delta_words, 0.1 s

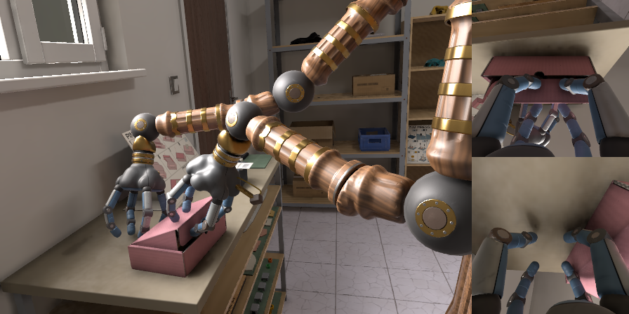R -300 414 886, -13 92 -37, 54 -25 -80, 78, tips 0 -49 179, 49 0 178, 0 49 179, -49 0 179. L -135 354 807, -52 83 20, 29 39 -87, 59, tips 0 38 179, 39 0 179, -1 -40 180, -39 -2 179. Base. Camera 454, -2 25 97, 100 8 0

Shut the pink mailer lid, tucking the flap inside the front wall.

R left 2 away 1 tipaway 0 open 1t500500500i500500500m501500500r500500500 L right 5 down 3 near 1 tipnear 2 tipright 6 close 4t500501500i497498499m503504499r500502499 B500500500
